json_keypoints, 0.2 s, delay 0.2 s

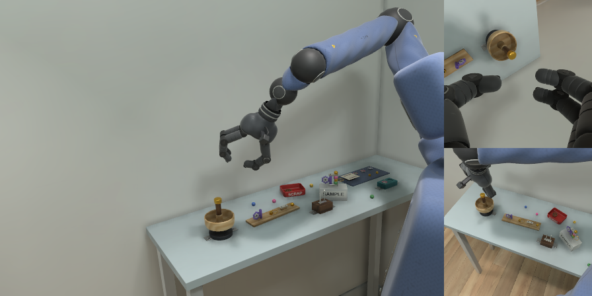R 638 -7 1112, 54 22 -81, 54 66 53, 45, tips 0 -35 158, 15 33 160, -15 33 160. Camera -82 794 1505, 66 -68 -30, -73 -67 -8
{"arm": {"points": [573.4, -33.5, 1210.0, 620.5, -28.8, 1095.0, 655.4, 14.1, 1129.6], "thumb": [0.0, -34.5, 158.4], "index": [15.2, 33.0, 160.0], "middle": [-15.2, 33.5, 159.9]}}

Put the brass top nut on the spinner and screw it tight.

{"done": true}
